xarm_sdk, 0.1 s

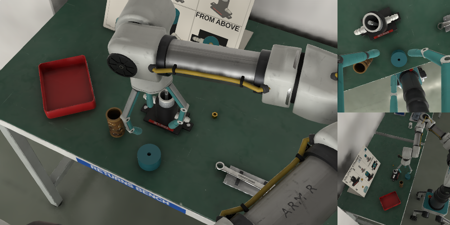R 440 -10 130, 1 0 -100, -78 -62 -1, 69, tips 0 -41 199, 35 21 199, -35 21 199. Base. Camera 39 -253 845, 50 26 -83, 45 -89 0
arm.set_servo_cartesian([439.6, -10.3, 130.1, -179.5, -0.2, -51.4])
arm.set_gripper_position(336)
arm.move_thumb(0.0, -41.2, 199.0)
arm.move_index(35.4, 20.8, 199.5)
arm.move_middle(-35.2, 20.6, 199.2)
base.move(0.0, 0.0, 0.0)

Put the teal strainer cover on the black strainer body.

arm.set_servo_cartesian([407.8, -15.0, 96.0, -179.9, 0.1, -51.4])
arm.set_gripper_position(339)
arm.move_thumb(0.0, -41.4, 199.0)
arm.move_index(34.8, 20.5, 199.4)
arm.move_middle(-34.9, 20.4, 199.1)
base.move(-0.1, 0.2, 0.0)
